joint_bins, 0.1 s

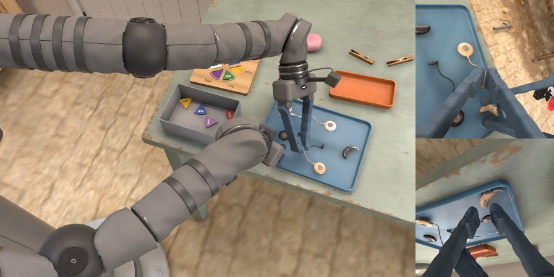R joints 68 -21 -76 31 -131 61 -26, 647 265 33, 27 44 -86, -85 52 0, 17. L joints 87 -1 126 43 72 104 -120, 705 257 62, 17 -68 -72, -67 -61 42, 2. Camera 618 -165 858, -14 47 -87, 99 12 -10

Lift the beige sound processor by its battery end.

127 127 128 126 128 127 127 35 128 128 128 128 128 128 128 0
